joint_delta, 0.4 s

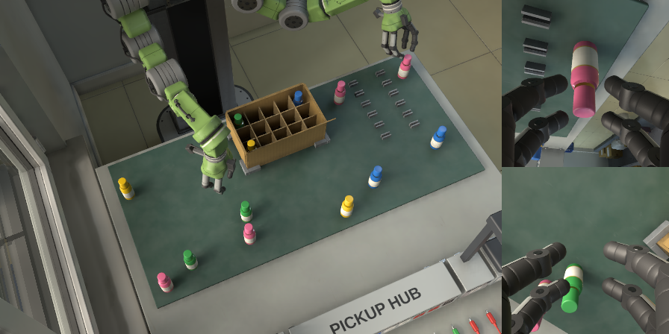R joints -7 16 65 36 109 160 -17, 583 -133 158, 0 -1 -100, -69 73 0, 31, tips 19 -23 146, 18 23 147, -18 23 147, -18 -23 147. L joints 65 -9 54 77 158 127 3, 368 590 114, 48 13 -87, -26 97 0, 30, tips 18 23 146, 18 -23 146, -18 -23 147, -18 23 147. Torso joints 669. Base. Camera 1333 -285 1647, -45 15 -88, 39 92 -4

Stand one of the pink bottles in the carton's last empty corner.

R500500500500500500500501t500500500i500500499m500500500r500501500 L490510460495530440531499t500500500i500501500m500500500r500500500
